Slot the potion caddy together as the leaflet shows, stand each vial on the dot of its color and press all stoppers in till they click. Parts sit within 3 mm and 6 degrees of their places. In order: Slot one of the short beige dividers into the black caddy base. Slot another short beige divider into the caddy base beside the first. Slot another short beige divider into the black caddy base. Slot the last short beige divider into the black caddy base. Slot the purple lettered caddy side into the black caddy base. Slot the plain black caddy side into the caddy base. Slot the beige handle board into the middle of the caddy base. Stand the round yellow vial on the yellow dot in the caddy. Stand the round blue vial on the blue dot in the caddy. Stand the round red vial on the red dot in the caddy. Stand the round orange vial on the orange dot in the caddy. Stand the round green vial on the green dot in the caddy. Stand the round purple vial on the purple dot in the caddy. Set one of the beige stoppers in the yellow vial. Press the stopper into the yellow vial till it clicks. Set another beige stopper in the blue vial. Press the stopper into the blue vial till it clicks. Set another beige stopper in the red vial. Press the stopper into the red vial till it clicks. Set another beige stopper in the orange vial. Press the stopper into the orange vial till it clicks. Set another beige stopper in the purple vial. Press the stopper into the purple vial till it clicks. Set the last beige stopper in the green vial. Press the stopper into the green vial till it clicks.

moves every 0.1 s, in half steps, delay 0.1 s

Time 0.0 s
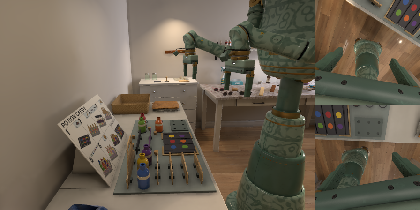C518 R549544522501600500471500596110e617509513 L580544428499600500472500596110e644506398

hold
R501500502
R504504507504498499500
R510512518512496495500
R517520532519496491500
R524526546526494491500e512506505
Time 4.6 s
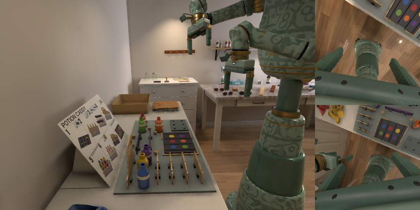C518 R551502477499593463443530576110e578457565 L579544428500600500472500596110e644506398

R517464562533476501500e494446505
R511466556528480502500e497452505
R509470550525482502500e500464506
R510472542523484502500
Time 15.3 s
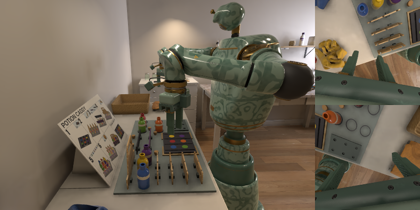C518 R510565548500600500440500580110e544508612 L515565383500600500555500583042e583521361

R501542502e493542504 L503542500e499540496
R500538500e491540502 L503538500e499540496
R500530500e491536502 L502530499e497538497
R503522500e494526502 L500522500e497528497
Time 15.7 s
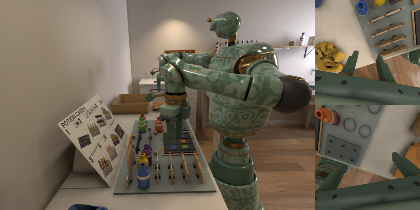C518 R510573548500600500440500580110e542517613 L515574383500600500555500583042e583530361

R503514500 L501514502e499516498
R503508500 L503506500e502504499
Le500500500
hold
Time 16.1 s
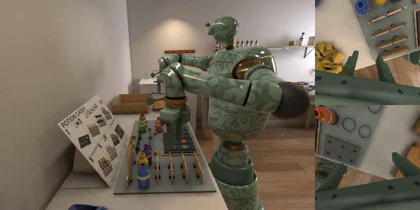C518 R511576548500600500440500580110e542521614 L515576383500600500555500583042e583533360

R500500500
hold
hold
L498500504500504500500
L495500510500510500486
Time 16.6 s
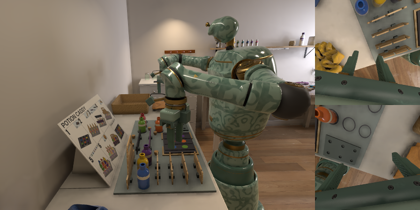C518 R511576548500600500440500580110e542521614 L515576383500600500555500583042e583533360

L486500520500526500500
L476500531500542500500
L470504542500554500500
L465514548500562500500
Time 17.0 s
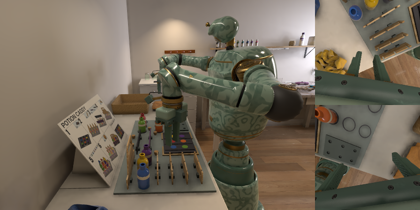C518 R511576548500600500440500580110e542521614 L512576387500600500570500572028e579536361

L464540550500566500500
L464566550498566501500
L467582547498562501500e463568534
L470590542500556500500
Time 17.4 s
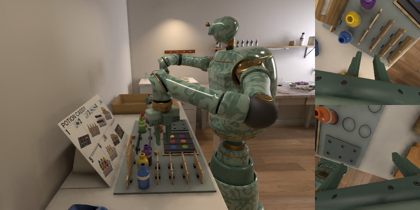C518 R511576548500600500440500580110e541521614 L504584397500600500594500533028e568544366

L479586531500540500500
L489574518500524503500
L495546507500510503500
L498524501
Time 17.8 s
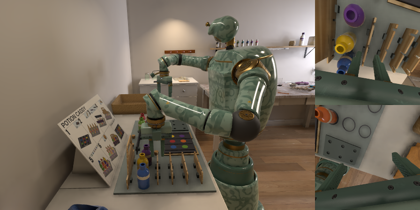C518 R510576548500600500440500580110e542521614 L499601404501600500600499502028e564557373

hold
L502502499
hold
hold
L503512500
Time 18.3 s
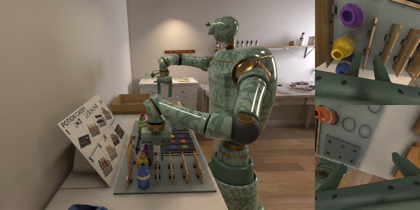C518 R511576548500600500440500580110e542521614 L499605404500600500600500501028e564558373

L503526500
L500534500
L500536500
L501532502
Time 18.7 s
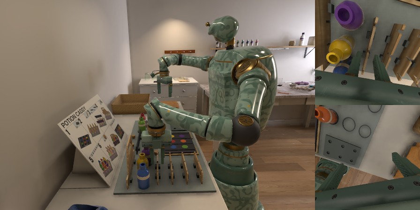C518 R511576548500600500440500580110e542521614 L499609404500600500600500501028e565561374

L503526500
L502516499
L500510500
L500504500
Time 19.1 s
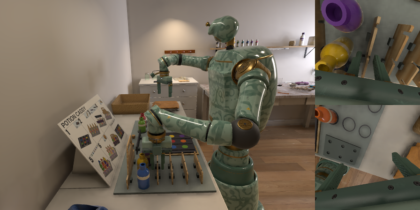C518 R511576548500600500440500580110e542521614 L499615404500600500600500501028e566563375

hold
hold
L500498500500500500472
hold
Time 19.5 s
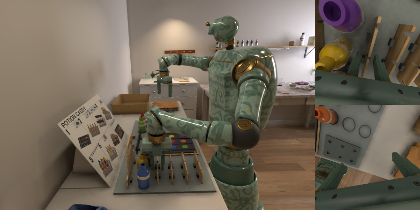C518 R511576548500600500440500580110e542521614 L499616404500600500600500501028e566564375

L501500502
hold
hold
hold
L500490500
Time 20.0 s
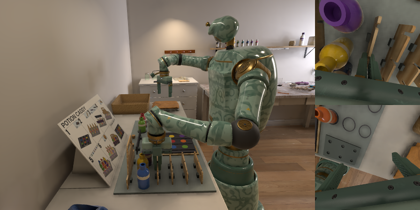C518 R511576548500600500440500580110e542521614 L499616404500600500600500501005e566564375

L501476502
L504446507500496500500
L507424518500488500500
L516426547502474499500
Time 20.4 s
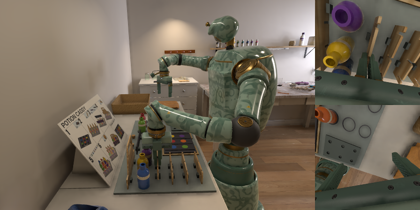C518 R510576548500600500440500580110e542521614 L500608405499600500600501503005e565561374

L527446577502460499500
L535470602502446499500
L540488616502438499500e463502524
L542496622503436500500
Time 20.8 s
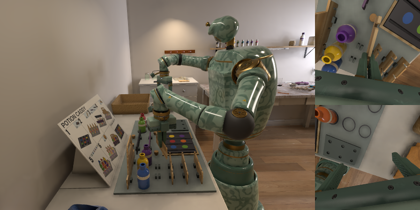C518 R511576548500600500440500580110e542521614 L505598422499600500594501535005e560555374

L542498622503434500500
L542500622503434500500
L543500624503434500500
L543498624503434500500e432498572
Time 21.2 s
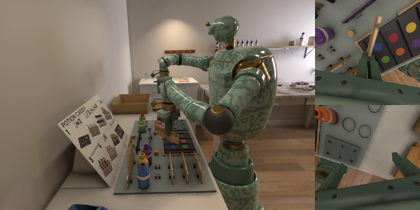C518 R511576548500600500440500580110e542521614 L514599448498600501567501574005e549555382

L542498622503434500500e431496583
L542498622503434500500e433490594
L540500616501438502500e442486598
L535516599501448502500e459500591
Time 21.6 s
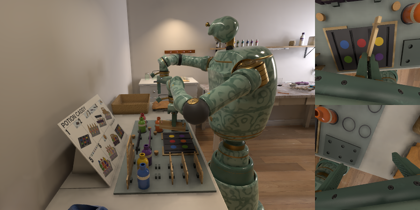C518 R510576548500600500440500580110e541521614 L522598473497600500525500597005e535554399

L528534579501458502500
L518546548503474500500
L508548522503488500500
L502536506
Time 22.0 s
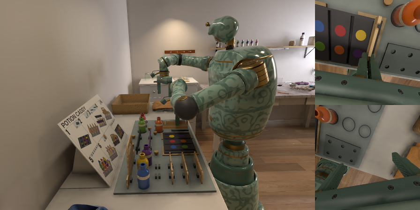C518 R511576548500600500440500580110e541521614 L527606487497600500499500600005e529555415

L501520502
hold
hold
hold
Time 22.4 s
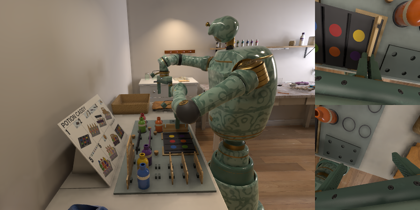C518 R511576548500600500440500580110e542521614 L527610488496600500499500600005e530559415

L502500499
L504504499498500501500
L507508499
L507510499
L504510499
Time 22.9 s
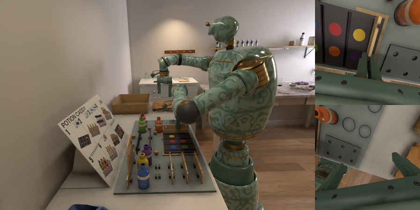C518 R511576548500600500440500580110e542521614 L528611488496600500499500600005e530560416

L502508499
L504504499
L504504499
L503504500500500497500
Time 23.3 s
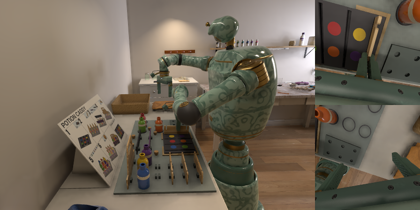C518 R511576548500600500440500580110e542521614 L528613488496600500499500600005e531561415

L500506500
L497506500499500496500
L497506500
L500504500500500497500e504512499
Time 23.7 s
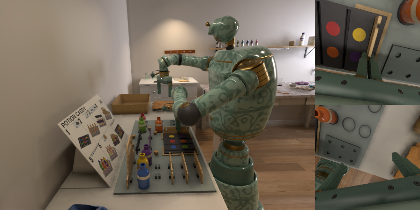C518 R511576548500600500440500580110e542521614 L528614488499600499499501600005e531562415

L502504499e506512498
hold
hold
hold
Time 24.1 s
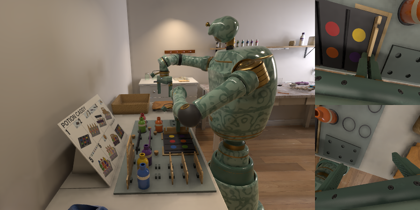C518 R511576548500600500440500580110e542521614 L528614488499600500499500600005e532563415

L500500500500500500500
hold
hold
hold
L502500499500500500524
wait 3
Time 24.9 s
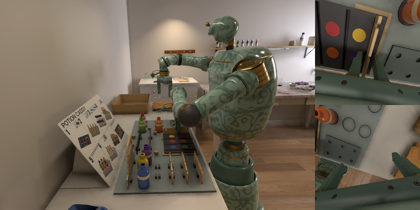C518 R511576548500600500440500580110e542521614 L528614488500600500499500600029e532563415

L501496502
L501488502
L500474500
L500454497
L498446489500506500500
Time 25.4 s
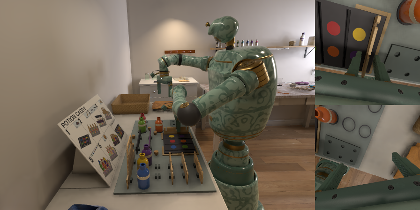C518 R511576548500600500440500580110e542521614 L528612488500600500499500600029e531561415

L494462468500518500500
L489484441500532500500e520498446
L484496411500548500500e540512418
L481500389500558500500e556512402
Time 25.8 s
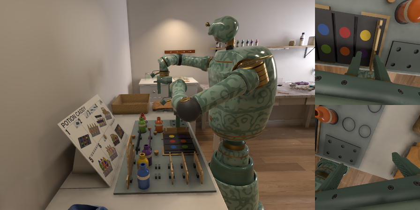C518 R511576548500600500440500580110e542521614 L527604481499600500511500599029e531556409

L479500381500564500500e567508400
L478500376497566500500e575502404
L478500376497568500500e579498414
L478500376498568501500e581494422
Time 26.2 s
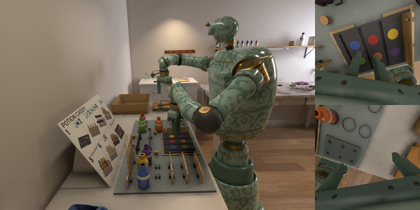C518 R511576548500600500440500580110e542521614 L522604457499600501554500584029e545558388

L478500376498566501500e580488431
L477500375497566500500e575482440
L478500376497566500500e570478450
L479500381498566501500e564476458
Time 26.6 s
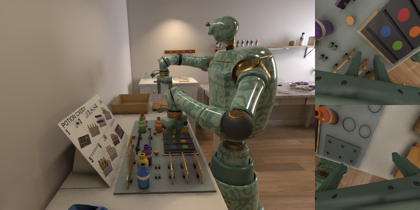C518 R511576548500600500440500580110e542521614 L518604431499600500587500549029e562555373

L480498394500560500500e552478468
L484500414500548500500
L490504445498530501500
L496506471498516501500
